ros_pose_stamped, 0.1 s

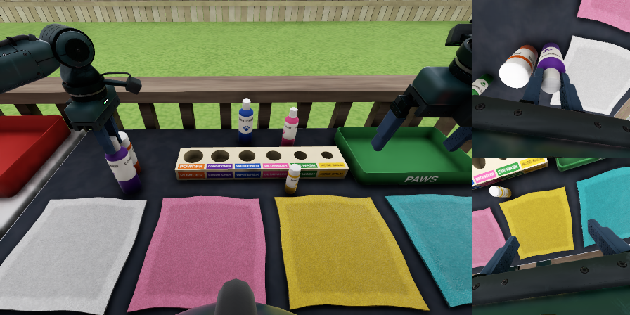R 406 -293 253, 17 0 -98, -1 -100 0, 110. L 524 283 156, 0 0 -100, -100 -1 0, 27. Base. Head 0 42. Camera 113 0 482, 74 0 -67, 0 -100 0
right_pose: {position: {x: 0.4056, y: -0.2927, z: 0.2527}, orientation: {x: 0.996, y: -0.004, z: 0.088, w: 0.000}}
right_gripper: {position: 0.1100}
left_pose: {position: {x: 0.5238, y: 0.2826, z: 0.1562}, orientation: {x: -0.709, y: 0.705, z: 0.001, w: 0.000}}
left_gripper: {position: 0.0269}
base: {forward: 0.0000, left: 0.0000, turn_left: 0.000}
head: {pan: -0.001, tilt: 0.731}

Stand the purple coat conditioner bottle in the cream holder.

right_pose: {position: {x: 0.4055, y: -0.2927, z: 0.2528}, orientation: {x: 0.996, y: -0.004, z: 0.088, w: 0.000}}
left_pose: {position: {x: 0.5238, y: 0.2811, z: 0.1681}, orientation: {x: -0.709, y: 0.705, z: 0.001, w: 0.000}}
left_gripper: {position: 0.0221}
base: {forward: -0.0001, left: 0.0000, turn_left: 0.000}
head: {pan: -0.004, tilt: 0.733}
